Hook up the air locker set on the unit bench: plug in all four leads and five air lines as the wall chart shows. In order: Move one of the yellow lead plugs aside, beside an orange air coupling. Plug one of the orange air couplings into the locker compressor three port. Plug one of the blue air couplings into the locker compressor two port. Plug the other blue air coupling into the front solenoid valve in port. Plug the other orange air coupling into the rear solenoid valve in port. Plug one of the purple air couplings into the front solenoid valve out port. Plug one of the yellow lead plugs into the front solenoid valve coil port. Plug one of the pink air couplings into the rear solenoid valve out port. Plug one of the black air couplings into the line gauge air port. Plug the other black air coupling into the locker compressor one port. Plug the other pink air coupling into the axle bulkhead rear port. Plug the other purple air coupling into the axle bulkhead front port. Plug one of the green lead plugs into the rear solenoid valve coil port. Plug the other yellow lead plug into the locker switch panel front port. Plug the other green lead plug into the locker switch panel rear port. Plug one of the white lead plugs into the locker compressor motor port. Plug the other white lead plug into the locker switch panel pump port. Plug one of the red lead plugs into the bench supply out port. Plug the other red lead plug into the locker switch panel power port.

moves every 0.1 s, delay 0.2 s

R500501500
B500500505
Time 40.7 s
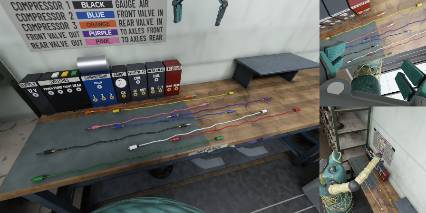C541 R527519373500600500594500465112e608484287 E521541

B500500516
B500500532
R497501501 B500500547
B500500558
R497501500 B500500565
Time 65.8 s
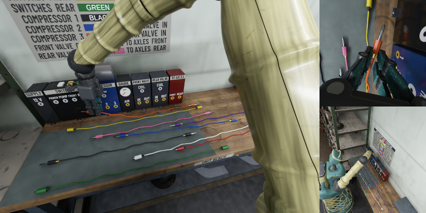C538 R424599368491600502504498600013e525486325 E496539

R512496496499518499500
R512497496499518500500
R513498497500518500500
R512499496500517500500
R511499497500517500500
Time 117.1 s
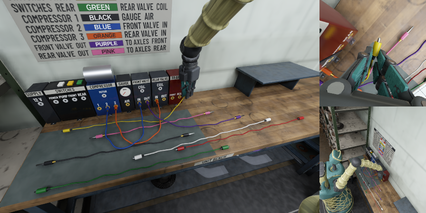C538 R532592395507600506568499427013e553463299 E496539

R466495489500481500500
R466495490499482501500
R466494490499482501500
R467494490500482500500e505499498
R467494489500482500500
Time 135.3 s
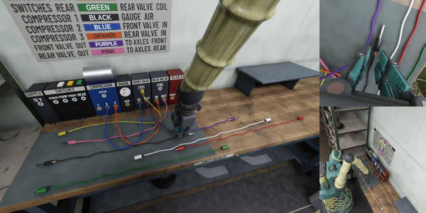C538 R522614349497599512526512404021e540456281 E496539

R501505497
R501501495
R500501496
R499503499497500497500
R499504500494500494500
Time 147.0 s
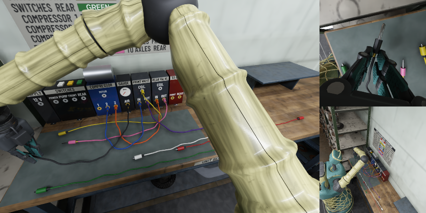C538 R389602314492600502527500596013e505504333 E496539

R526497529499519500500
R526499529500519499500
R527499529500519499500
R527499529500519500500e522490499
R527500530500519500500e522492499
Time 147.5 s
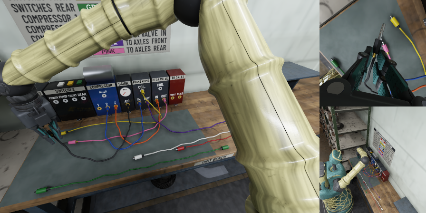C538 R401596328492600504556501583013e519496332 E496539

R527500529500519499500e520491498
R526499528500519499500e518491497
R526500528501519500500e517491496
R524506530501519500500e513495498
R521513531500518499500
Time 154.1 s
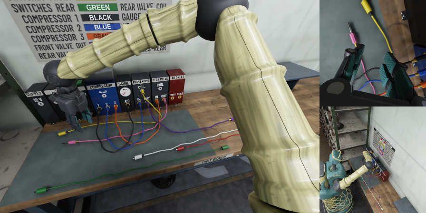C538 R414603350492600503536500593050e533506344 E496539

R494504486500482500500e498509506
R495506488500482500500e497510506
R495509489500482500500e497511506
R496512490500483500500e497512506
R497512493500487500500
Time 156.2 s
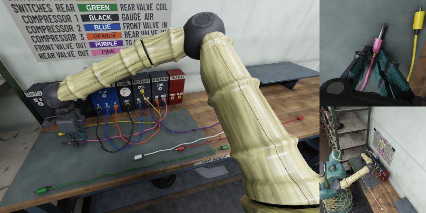C538 R410619341492600499485500599022e527520351 E496539

R500506500500500501490
R499506501500500500493
R499506501500500500493
R499506501500500500493
R499501501
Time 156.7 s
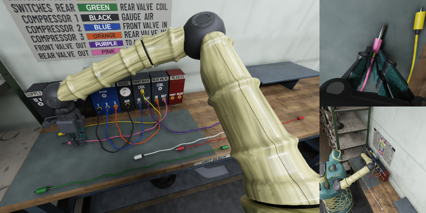C538 R410619340492600499485500599013e527520351 E496539

R499493501
R502480500500503500500e509488496
R508467497500509501500e515479492
R512465494500514500500e517472488
R515471493500517499500
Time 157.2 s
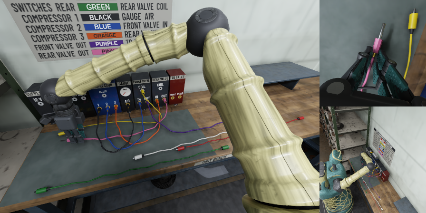C538 R411613340491600499489500599013e529518350 E496539

R516477493499518499500
R517479494499518500500
R522480495500519500500e521475485
R527483497500519500500
R533485499500518500500
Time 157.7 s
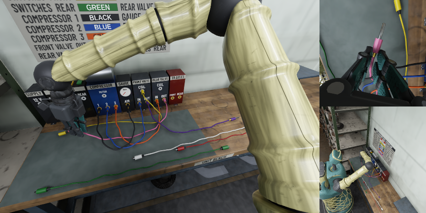C538 R420598337491600502522500598013e538503343 E496539

R539487501499518499500e535478484
R545490503499518499500e540482485
R550493506500518499500e544484484
R552494507500517499500e547486483
R553496507500516499500e548488482
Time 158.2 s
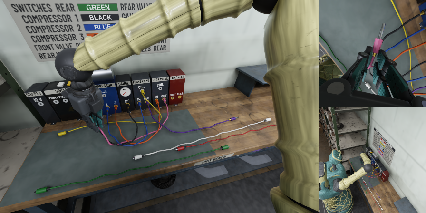C538 R441590338492600505554500584013e556492335 E496539

R553497509499516499500e547491482
R553497511499515499500e547494481
R553497513500514499500e547496481
R552496515500513499500e546499481
R551495517500512499500e545502481
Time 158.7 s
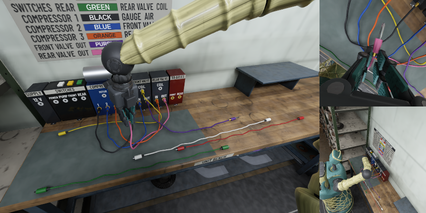C538 R471587343494600506577501564013e582486326 E496539

R550496520500511499500e543505482
R548495524500510499500e540507483
R546494527500508499500e538509484
R546493529501507499500e535510485
R545493532501506499500e532511487
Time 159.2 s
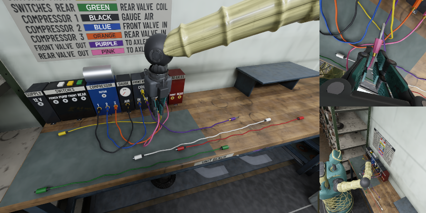C538 R495585353495600507588501547013e607489317 E496539

R542493534500504499500e527512491
R539494536500503499500e523512493
R538498537501503499500e519513495
R536505536501504499500e515513498
R530514533500504499500e510512503
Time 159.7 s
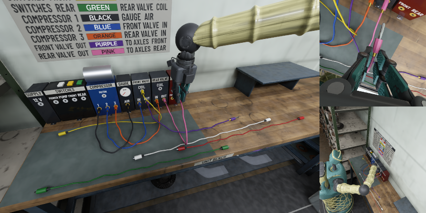C538 R521580372496600507593501537013e625497311 E496539

R522524529500504499500e505512508
R514532523501504499500e501511511
R507535516501503499500e498510512
R502536512501503500500e495509513
R498536510501503500500e493508514
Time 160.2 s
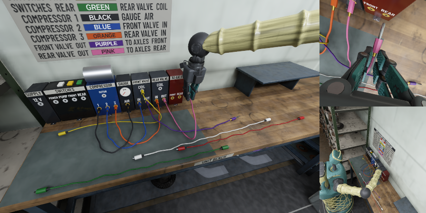C538 R534591387497600507595501530013e630504314 E496539

R498532507e494507512
R498526505500501500500e495506509
R499516503500501500500e497504506
R499507501
R499502500
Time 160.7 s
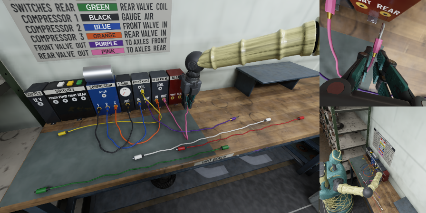C538 R534607392497600508597501526013e627509321 E496539

hold
hold
hold
hold
hold
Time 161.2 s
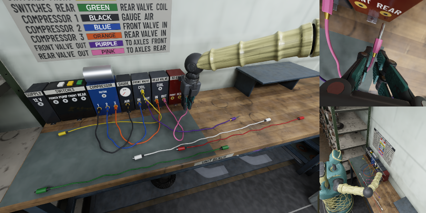C538 R533609392498600508597500526013e626510322 E496539

hold
R498500504
R495499508
R494500511
R496500513501501499500
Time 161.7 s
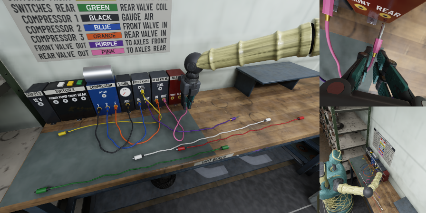C538 R533608393498600508597500526013e626510323 E496539

R497500514
R497501513
R497502515e496504506
R495503518502500501500
R495502519
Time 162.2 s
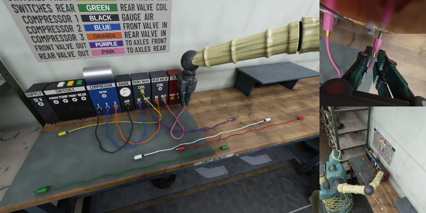C538 R531608400499600508597499525013e621509327 E496539

R495502522505500501500
R495502518
hold
hold
R498501507502501501500
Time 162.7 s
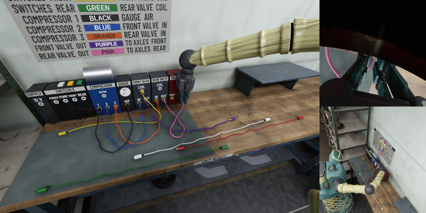C538 R529608404499600507597499526013e618511330 E496539

R499500503501500501513
hold
R499501502
R501501500
R501500498500501500500
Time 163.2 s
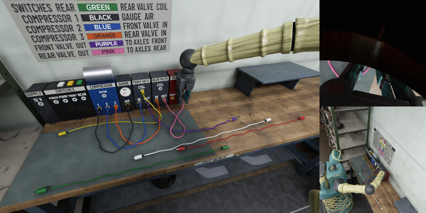C538 R529608403498600508597500525026e619510328 E496539

R502494494500502500500
R504488489500504500500
R511484484500509500503e513490482
R520485481500515500506e518490477
R527492482500518500500e519492476
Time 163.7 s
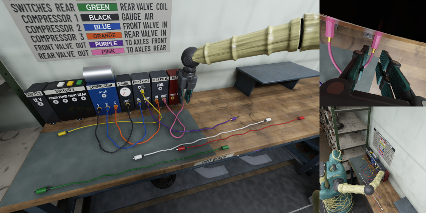C538 R531604400498600509598500521026e621509326 E496539

R529500485499518500500e518495479
R529503488499518499503e517496480
R529503488500519499507e516497480
R529502487500519500500
R530502487499519500503
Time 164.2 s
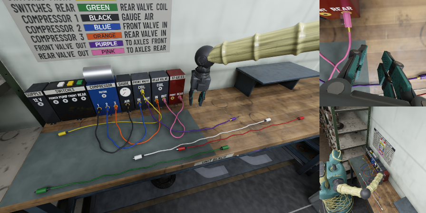C538 R547602392501600509599500487038e631505314 E496539

R530503487499519500500
R529503488500518499504e517500479
R529503487500518499500e517502479
R529503488500519500503e516501478
R529502488500519500500e515501478
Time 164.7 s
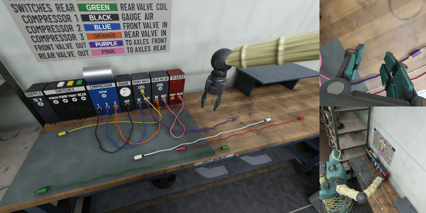C538 R563603385504600508588500453046e641505303 E496539

R529502487499518499504e515502478
R529503487499518499500e514503479
R529504488500519499500e514503478
R526507489500519500500
R521511490500517500500
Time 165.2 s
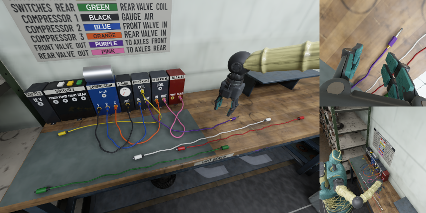C538 R580604378506600506566500425053e650507291 E496539

R512514495500513499500
R505513498500509499503
R502508499499505499500
hold
R500501499500500500500
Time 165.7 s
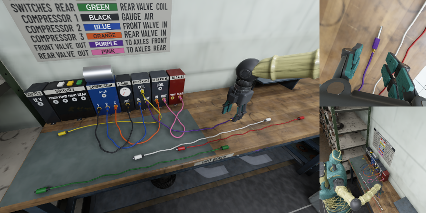C538 R588609375507600504545500411056e654509285 E496539

R499501500
Re502502499
R498500500
hold
hold
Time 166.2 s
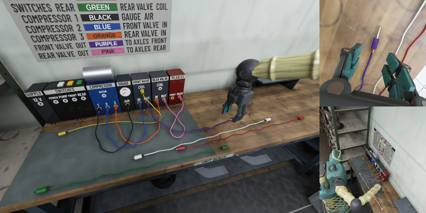C538 R588610375507600504544500410056e654509286 E496539

hold
R499508501500500500466
R499515502500501499500
R499518502
R499518500e501505505
R500516499
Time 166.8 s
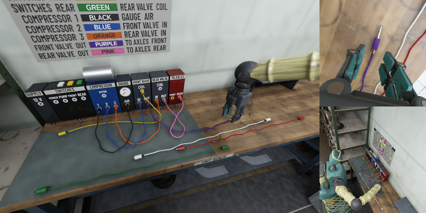C538 R588613376508600504544500410030e653509288 E496539

R500513499
R499507500
R498506500500500500478
hold
hold
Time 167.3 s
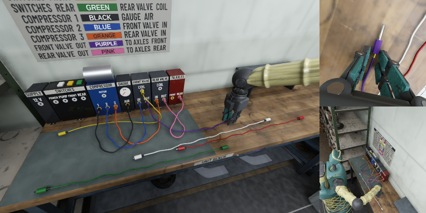C538 R588618376508600504543500410022e653511291 E496539

hold
R500504499
R500498499500499500500
R499488499
R497470500500497500500e502493487
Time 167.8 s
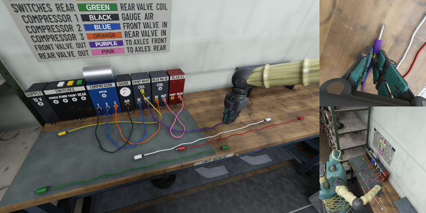C538 R588618376508600504543500410013e653511291 E496539

R495457500500494500500e502491484
R487458501500490500500e497488490
R478466503500486500500e491487500
R471478504499483500500e488489508
R468489504499482500500e487492513
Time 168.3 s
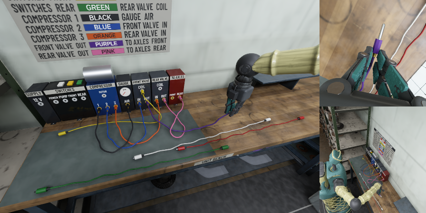C538 R586604376508600505550501413013e653507285 E496539

R468496504500482500500e487494515
R468499504500482501500
R468500504500482501500
R467500504500481501500e486496517
R467500504500482500500e487498517
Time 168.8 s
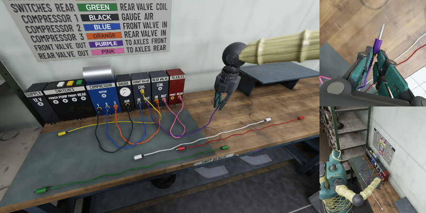C538 R568595378506600506577500437013e645503292 E496539

R467500504500482500500
R467500504500482501500
R467499503500482501500
R468500503500482501500e487500517
R468500504501482501500e487501517
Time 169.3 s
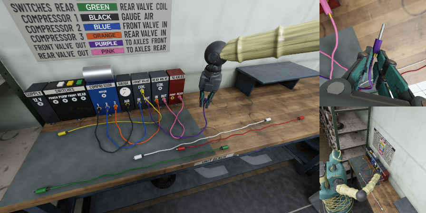C538 R550595380503600508594499467013e636500303 E496539

R469501504500482501500e485501517
R469502504500482500500e484501518
R469508507500482500500e483503520
R472515510500483501500e483506522
R479523513500486501500e486510522
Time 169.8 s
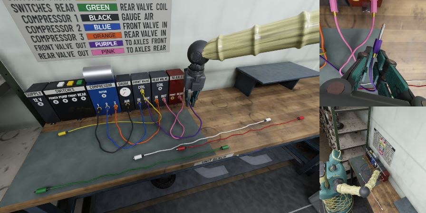C538 R533595382500600508600500502013e627501313 E496539

R488528514501491500500e490512519
R494526512501494500500
R497519509
R499510504500499501500
hold
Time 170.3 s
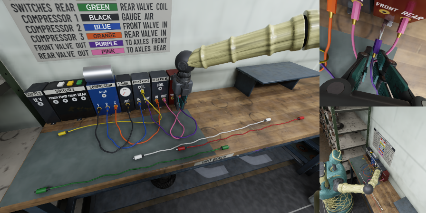C538 R523606388498600508597500525013e619506325 E496539

hold
hold
R497500503501500499500
R495500507
R494500511
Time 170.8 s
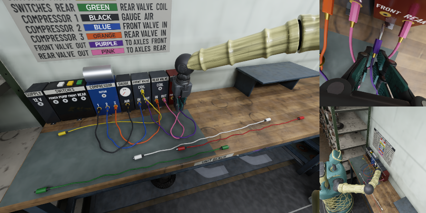C538 R523608389497600508597501526013e619507326 E496539

R496500513
R497501513
R497501513e496503506
R496501513501501500500e496504506
R495502515
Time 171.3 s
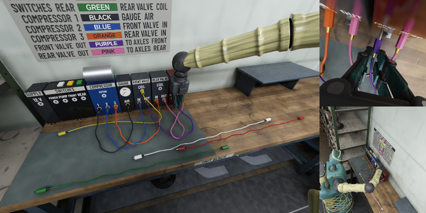C538 R520608395498600509597500526013e615507329 E496539

R496502515502500500500
R496502516503500501500
R496502512503500501500
R497502510
hold
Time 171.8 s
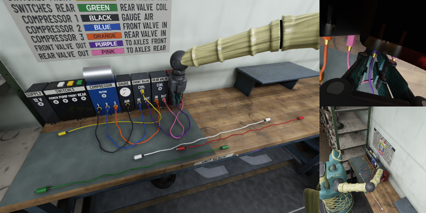C538 R519608400498600509597499526013e612509332 E496539

hold
R498502506502500501500
R498502503501500500512
R499501502
hold
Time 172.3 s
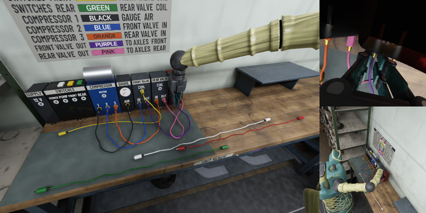C538 R519608400498600509597499525014e612509332 E496539

R501500499
R501500499
R501495495500502500500
R502489489500504500500
R507484480500509500503e512489483
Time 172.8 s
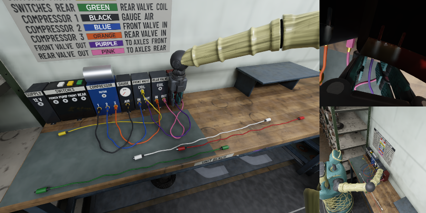C538 R519608400498600509597499525025e612508331 E496539

R512484473500514500505
R516491471500516500500
R516498471499517500503
R516502472499518500500e513490479
R516503473499518500503e514491479
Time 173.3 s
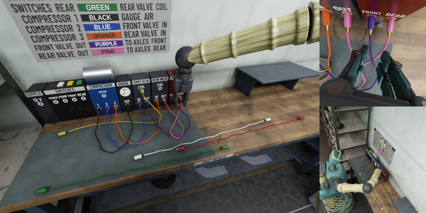C538 R525601388500600510600499503033e618501322 E496539

R517502472499518500500e513490479
R517502472500518500503e513490477
R517502472500518500500e512491477
R516502472499518500504e511491477
R516502472499518500500e511491477
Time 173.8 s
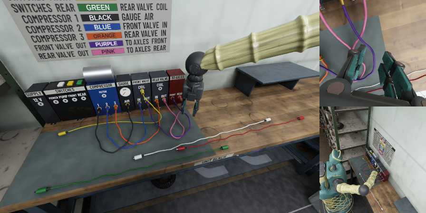C538 R535602373503600509595500469039e625496310 E496539

R517503472499518499500e511492477
R517502473499518499500e511493477
R516502473500518500505e512494475
R516502472500517500500e512494474
R517502472499517500503e512495474
